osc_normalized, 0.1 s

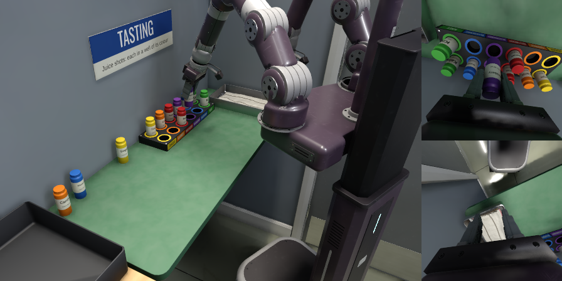R 361 -164 149, 0 0 -100, -17 98 0, 44. L 555 161 134, 31 14 -94, -42 91 -1, 36. Base. Camera -466 854 706, 66 -52 -54, -61 -79 2

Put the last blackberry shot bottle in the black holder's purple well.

[0.000, 0.000, 0.000, 0.000, 0.000, 0.000, 0.06, -0.001, -0.004, -0.052, 0.000, 0.000, 0.000, 0.32, 0.000, 0.000, 0.000]
